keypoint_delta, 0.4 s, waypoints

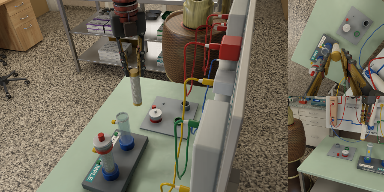R -63 403 645, 0 100 0, 98 0 21, 30. Base. Camera 734, -5 62 78, 100 8 0

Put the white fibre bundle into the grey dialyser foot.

R449489454504499503495499501 B500500500
